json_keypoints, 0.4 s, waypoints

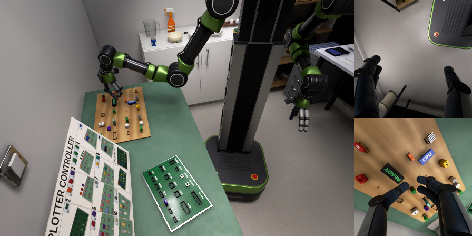R 138 -745 936, 11 21 -97, 25 94 24, 16, tips 0 -17 145, 12 16 146, -12 16 146. L 163 220 834, 37 0 -93, -93 0 -37, 126, tips 0 75 145, 12 -74 147, -12 -74 147. Base. Camera 970 -267 1594, -71 -12 -69, -13 99 -4
{"right": {"points": [125.3, -770.8, 1052.3, 133.9, -761.9, 931.6, 143.0, -728.3, 940.0], "thumb": [0.0, -17.1, 145.4], "index": [11.5, 16.0, 146.5], "middle": [-11.5, 15.6, 146.5]}, "left": {"points": [119.0, 219.9, 945.7, 95.0, 220.0, 807.2, 231.0, 219.8, 860.8], "thumb": [0.0, 75.2, 145.4], "index": [11.5, -74.1, 146.5], "middle": [-11.5, -74.1, 146.5]}, "base": [0.0, 0.0, 0.000]}

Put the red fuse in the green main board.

{"right": {"points": [30.7, -829.5, 1041.6, 36.0, -825.7, 920.4, 47.3, -792.2, 927.4], "index": [11.5, 15.9, 146.5], "middle": [-11.5, 15.7, 146.4]}, "left": {"points": [118.8, 220.0, 945.6, 94.9, 220.1, 807.2, 230.8, 219.9, 860.8]}}
